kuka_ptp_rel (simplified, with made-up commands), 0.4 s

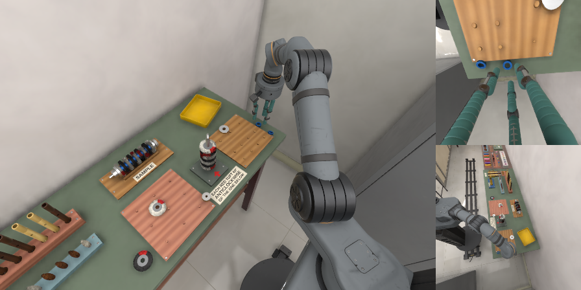R joints 24 23 55 65 -19 70 -13, 531 -407 33, 0 0 -100, 79 61 0, 41. Torso joints 761. Base. Camera 252 240 726, 37 -47 -80, -77 -64 2

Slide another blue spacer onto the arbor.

PTP_REL {A1 -0.24, A2 0.32, A3 1.00, A4 0.22, A5 0.48, A6 -1.47, A7 0.42}
